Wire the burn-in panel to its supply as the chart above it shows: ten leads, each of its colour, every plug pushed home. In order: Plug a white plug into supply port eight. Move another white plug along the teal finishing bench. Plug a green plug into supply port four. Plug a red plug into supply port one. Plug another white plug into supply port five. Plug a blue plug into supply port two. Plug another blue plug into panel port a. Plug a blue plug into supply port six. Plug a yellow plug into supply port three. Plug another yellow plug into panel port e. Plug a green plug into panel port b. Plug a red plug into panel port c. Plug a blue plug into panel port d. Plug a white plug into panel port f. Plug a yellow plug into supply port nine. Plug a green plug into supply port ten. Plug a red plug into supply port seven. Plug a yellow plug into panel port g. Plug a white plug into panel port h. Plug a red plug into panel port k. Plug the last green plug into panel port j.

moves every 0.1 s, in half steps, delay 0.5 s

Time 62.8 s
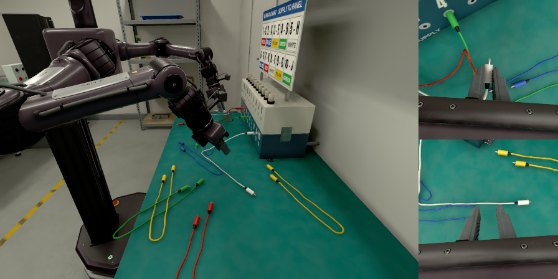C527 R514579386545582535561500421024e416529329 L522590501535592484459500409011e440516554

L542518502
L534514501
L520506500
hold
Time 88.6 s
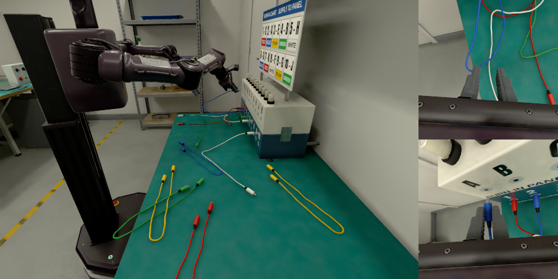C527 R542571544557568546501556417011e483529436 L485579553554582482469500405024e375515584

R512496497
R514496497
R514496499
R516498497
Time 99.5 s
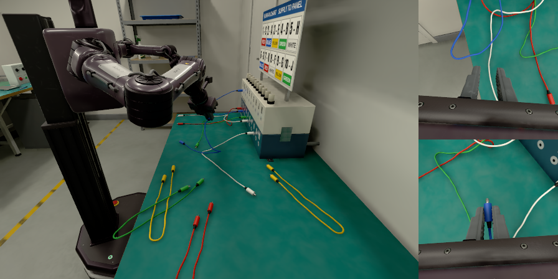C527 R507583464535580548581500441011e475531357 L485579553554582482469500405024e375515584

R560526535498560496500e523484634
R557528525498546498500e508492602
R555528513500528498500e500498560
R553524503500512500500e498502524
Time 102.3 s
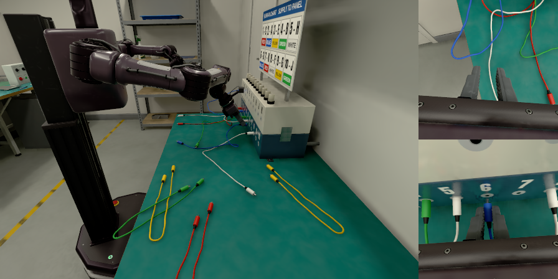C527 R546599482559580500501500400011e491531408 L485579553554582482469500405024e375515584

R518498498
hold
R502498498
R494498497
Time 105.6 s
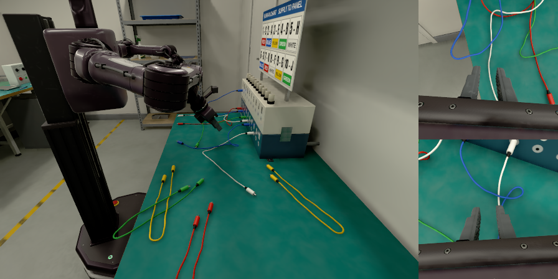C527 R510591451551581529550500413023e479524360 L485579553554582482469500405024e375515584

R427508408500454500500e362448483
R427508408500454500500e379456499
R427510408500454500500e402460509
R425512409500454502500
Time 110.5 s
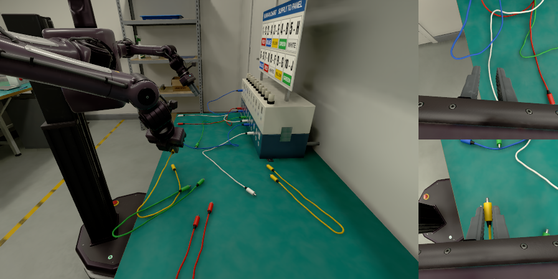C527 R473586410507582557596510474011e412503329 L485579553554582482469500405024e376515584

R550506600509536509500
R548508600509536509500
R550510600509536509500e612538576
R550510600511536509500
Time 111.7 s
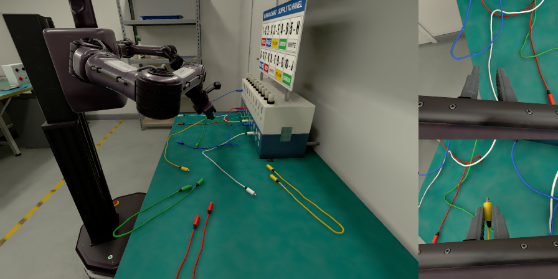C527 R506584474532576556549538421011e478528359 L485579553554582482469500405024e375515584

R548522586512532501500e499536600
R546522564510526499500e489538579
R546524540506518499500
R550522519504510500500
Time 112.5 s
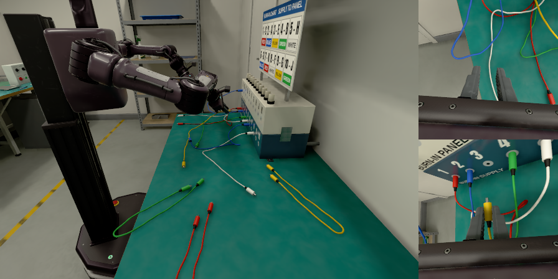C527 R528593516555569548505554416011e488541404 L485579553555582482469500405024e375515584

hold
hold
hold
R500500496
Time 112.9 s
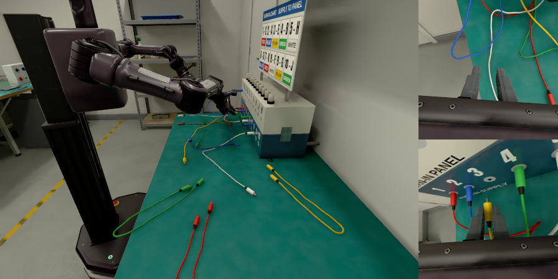C527 R539598520557568546501556417011e487543410 L485579553554582482469500405024e375515584

hold
R499500494
hold
hold
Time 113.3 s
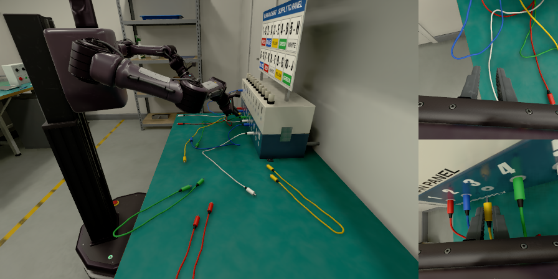C527 R542599519557568546501556417011e487543411 L485579553555582482469500405024e375515584

hold
hold
hold
R504498498502502498500
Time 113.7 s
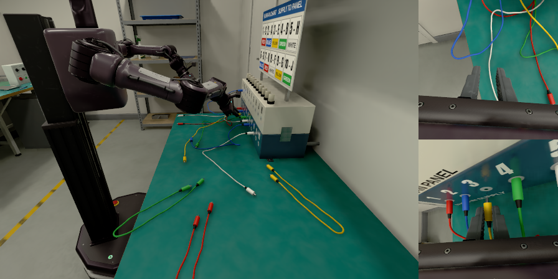C527 R542599519557568546501556417011e487543410 L485579553554582482469500405024e375515584

R512496499
R514496499
R514496499
R516498497
R516496498500500500500e503490514
R518496498
R522496498
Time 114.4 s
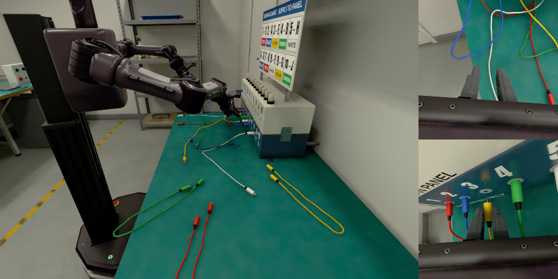C527 R543599519558567546501556417011e487543410 L485579553554582482469500405024e375515584

R522496498
R524496498
hold
hold
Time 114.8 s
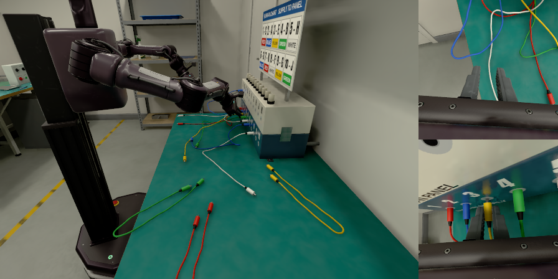C527 R546599519557568546501556417011e487542412 L485579553555582482469500405024e375515584

R506498497
R498498498
R496498496
hold
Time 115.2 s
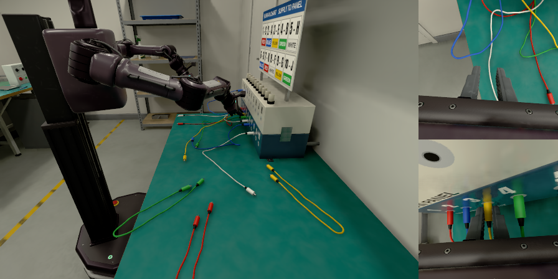C527 R548599519556569546501555417011e487541413 L485579553555582482469500405024e375515584

hold
hold
hold
R498498498500500500513
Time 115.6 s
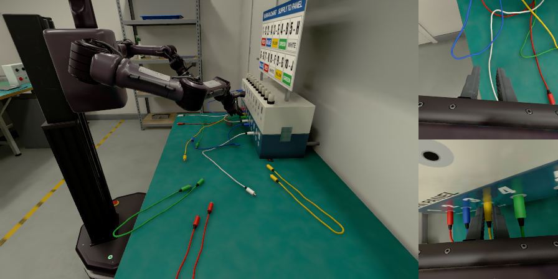C527 R548599519557568546501556417011e487542412 L485579553554582482469500405024e375515584

hold
hold
hold
hold
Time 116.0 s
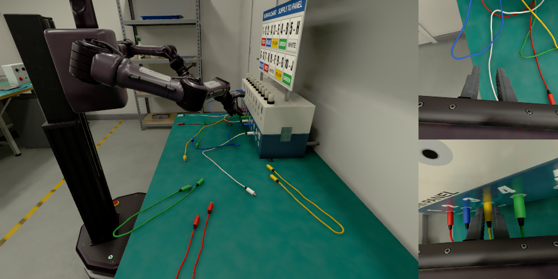C527 R548599519558567546501556417011e487542412 L485579553554582482469500405024e375515584

R498498496
hold
hold
hold
hold
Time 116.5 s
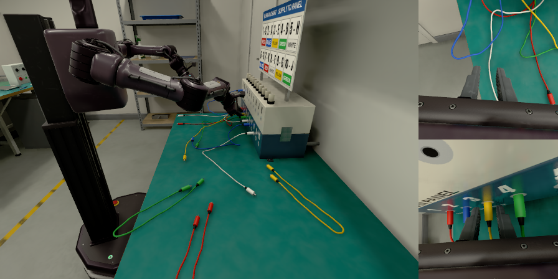C527 R548599519558567546501556417024e487542412 L485579553554582482469500405024e375515584

hold
R498496498
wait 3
R481490494 L498500478500506500500
R463482487 L495500452500512500500
R449474475e503498470 L493500424500520500500
R442472463498498500500e504494459 L491502402500526500500
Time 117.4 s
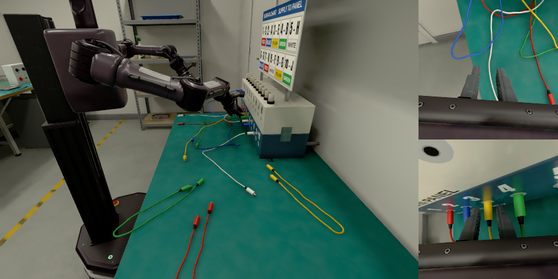C527 R547599519558567546501556417024e487542412 L485579553554582482469500405024e375515584

R449472445494494501500 L492506390500528500500
R461476427492490501500 L491506386500530500500
R471478408488488499500 L491506382500532500500
R478480396486486499500e494476414 L491508382500532500500e570502491
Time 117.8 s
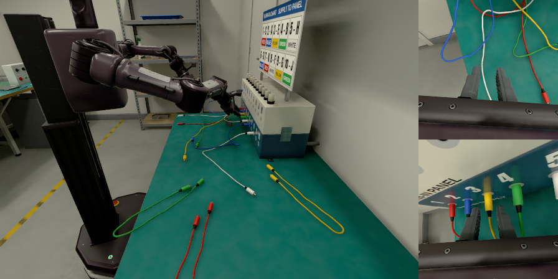C527 R542596517558567546501556417024e487542409 L485579546553582479463500407024e376515584

R482482389486484499500e487470409 L491510384500530500500e575502485
R483482387484484500500e480472412 L491510386500530500500e581506482
R483482387484484498500e471470410 L489512385500530500500e586508476
R481484387486484497500e463466409 L489512385500530498500e587510466
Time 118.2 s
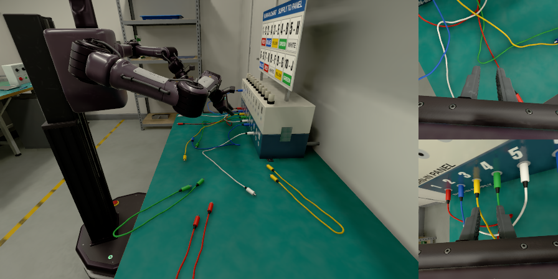C527 R532590501555570546507551414024e488540392 L483581519546582466440500420024e389516583

R481484387486484497500 L489514387500532500500e588512458
R481486387484484498500 L489514387500532500500e588514450
R482486389486484497500 L491514386498530500500e587512440
R482486389486482497500 L491516388498530500500
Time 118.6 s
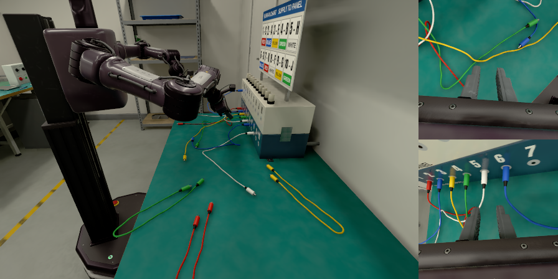C527 R528586480551574544517542411024e485535376 L481584497538582457425500434024e402517581

R481490387485482495500 L489518388500530500500
R482490389485484495500 L489518388500530498500
R480490391485484495500 L490518390500530498500e566510413
R482488397487484493500 L490518394500528500500e558510410
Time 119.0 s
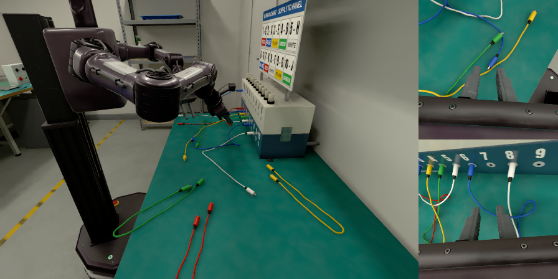C527 R524583456548577542528531409024e475527356 L480587472527582450412500453024e421519572

R483492409489488495500 L491520402500526500500e548510411
R485494425491490495500 L490520417498522498500e535510422
R486496435491490495500 L493524444498516498500
R488496437492490497500 L495526470500510500500
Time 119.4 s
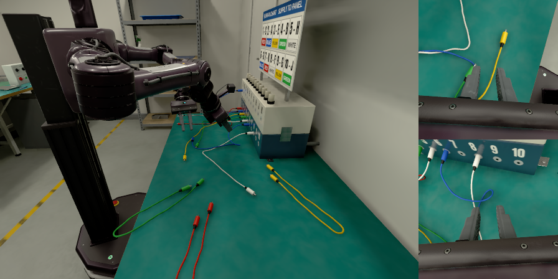C527 R520581428545580539543519412024e452517336 L478592443513582444402500478024e442523550

R488496439492490497500 L497518490
R488496437492492497500
R488496437493492495500
R488496439493490495500e456490498
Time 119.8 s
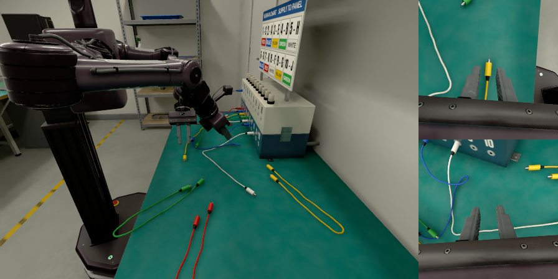C527 R517580410545581537551511415024e436510330 L476597425503582443400500495024e450525534

R489496445494492497500e464492499
R492496457496494496500
R494498476
hold
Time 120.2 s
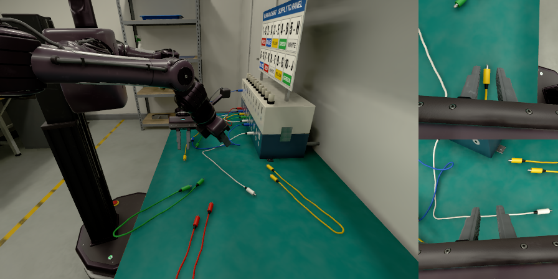C527 R515579396545582536557505418024e424504329 L476600423502582443400500497024e450526532

hold
hold
hold
hold
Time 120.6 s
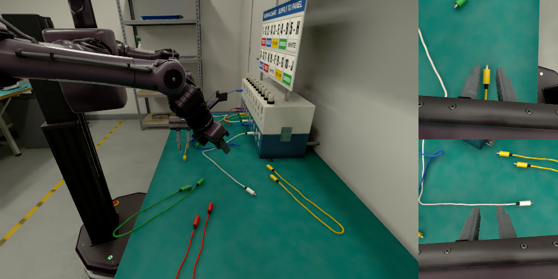C527 R514579386545582535561500421024e418503329 L476600423502582443400500497024e450526532

R496498504 L496500502
L496500504
hold
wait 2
L498510500500498500500
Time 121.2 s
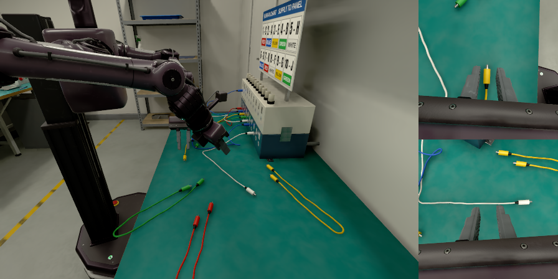C527 R514579386545582535561500421024e417502329 L476600423502582443400500497024e450526532

L498524500500494500500
L498530502
L498530502500496498500
L498528502
L498524500
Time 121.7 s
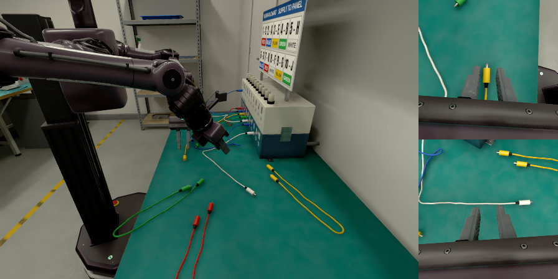C527 R513579386545582535561500421024e417502329 L476600424502582443400500497024e450526532

L498514500
hold
L498498502
L498498502500500500476
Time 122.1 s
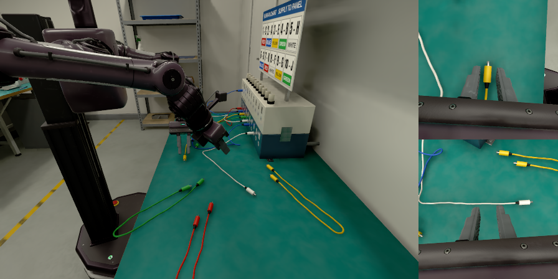C527 R513579386545582535561500421024e417502329 L476606424504582443400500493024e450530532

hold
hold
hold
hold
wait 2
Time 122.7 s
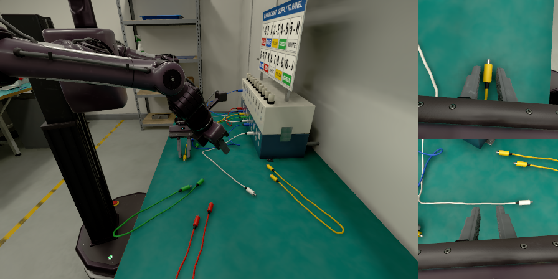C527 R513579386545582535561500421024e417502329 L476609424504582443400500493024e449532532

hold
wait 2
L498478502
L500456504498498500500
L507442513500492500500e502466516
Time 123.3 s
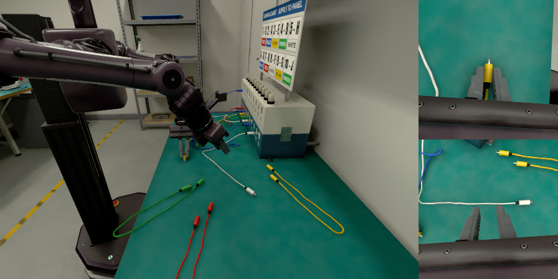C527 R513579386545582535561500421024e417502329 L476609424504582443400500493012e449532532

L518432522500486500500
L532424537500476500500
L543420550500466500500
L550422560500462500500
L554428565500458500500
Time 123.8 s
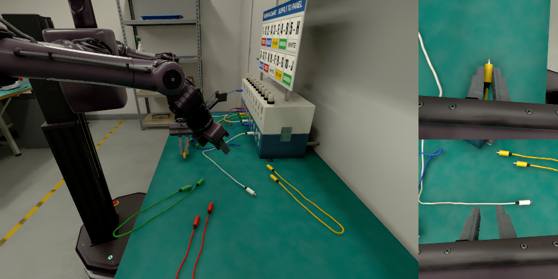C527 R513579386545582535561500421024e417502329 L477605424505582443400500492012e449530533

L557440573500454500500e483466536
L560452581500450500500
L560462587500448500500
L563468589500448500500
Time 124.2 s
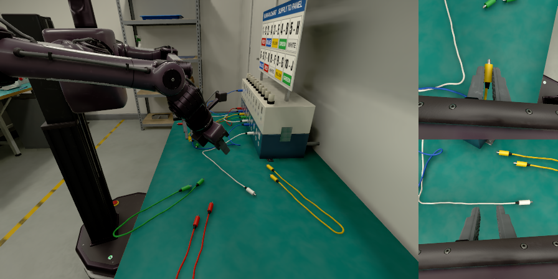C527 R513579386545582535561500421024e417502329 L485587433517582445404500471012e447521542

L563474591500446500500
L563476591502446500500e495480507
Re504500500 L563478591502446500500e498478502
L563480591500444500500e500482498
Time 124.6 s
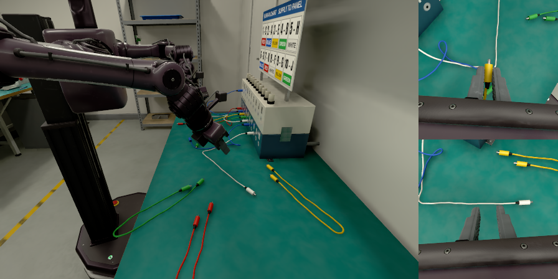C527 R513579386545582535561500421024e417503329 L498575450535582455421500438012e443515550

L563486591500446498500
L560492587502448500500
L557496567502460500500
L552504545500472498500
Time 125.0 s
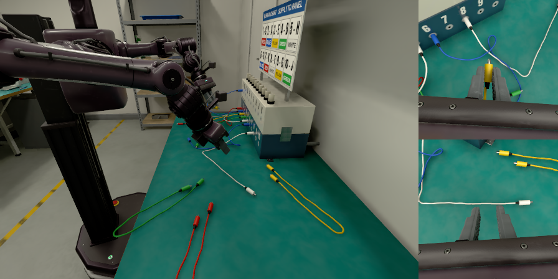C527 R513579387545582535561500421024e417503329 L511570468549582470448500415012e441512553

L549512526500484498500
L547516514500494500500
L543516506500498500500
L534516501
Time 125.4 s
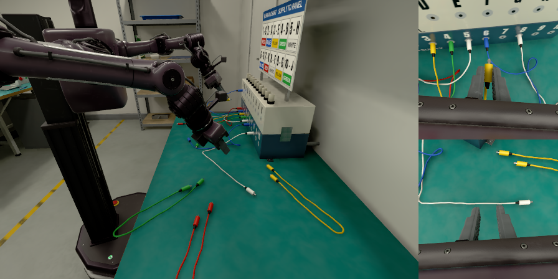C527 R513579387545582535561500421024e417502329 L525567487556582492486500401012e441509552

L520508500
Le505496491
hold
hold
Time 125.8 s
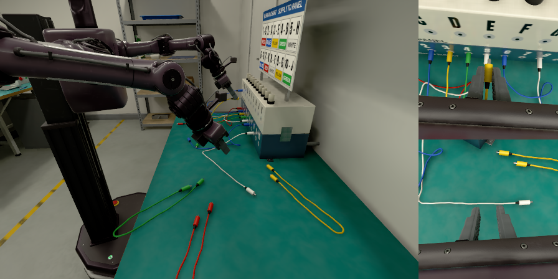C527 R513579386545582535561500421024e417502329 L538570494557582500501500400012e446511545

hold
L504498502
L510496501500500498500
L512496501
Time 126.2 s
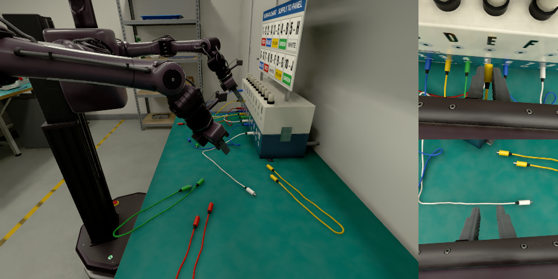C527 R514579386545582535561500421024e417502329 L542572494557582500501500400012e447511543

L512496503
L512498501
L514498501
L514496501
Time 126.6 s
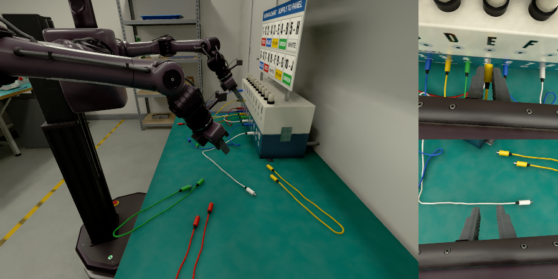C527 R513579386545582535561500421024e417502329 L543571494557582500501500400012e447511542

L516496500
L518496500
L520496500
hold
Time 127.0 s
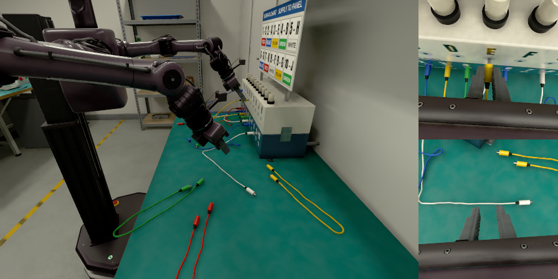C527 R513579387545582535561500421024e417502329 L546571494557582500501500400012e448511540

L510496501
L502498502
L492498501
L492498501
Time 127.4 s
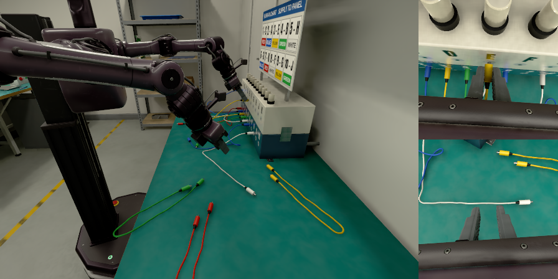C527 R513579387545582535561500421024e417502329 L548571494556583501501500400012e449511538

hold
hold
hold
R496498500 L492498501500500500513
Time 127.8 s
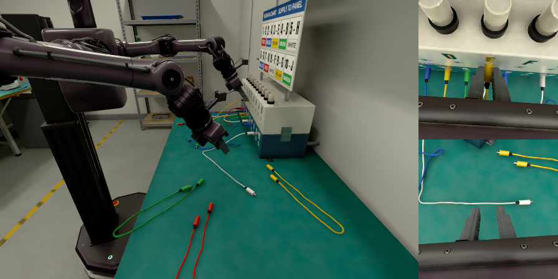C527 R513579386545582535561500421024e417502329 L548571494557582501501500400012e449511539

hold
hold
hold
hold
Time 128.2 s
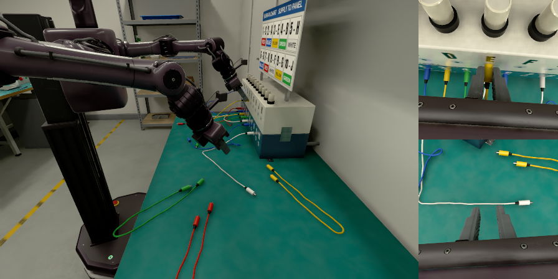C527 R514579386545582535561500421024e417502329 L548571494558581501501500400012e449511539

hold
hold
hold
hold
L498498500
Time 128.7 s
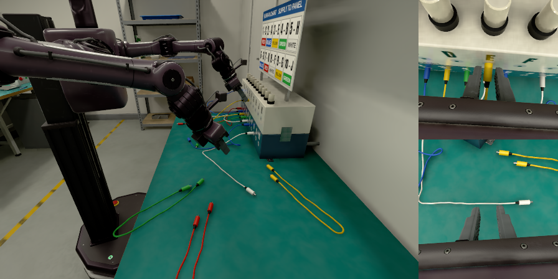C527 R513579386545582535561500421024e417502329 L548571494558581501501500400025e448511540

L488492501
L472484501
L454478500500502500500
L439474496500506500500e481484534
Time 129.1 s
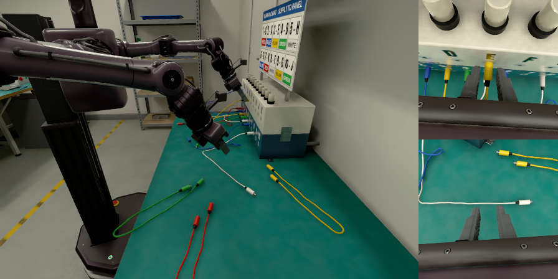C527 R513579386545582535561500421024e417502329 L548571494558582501501500400025e448511540

L430480484500518500500
L427494471500536500500
L430510456500552502500
L433524448500562502500
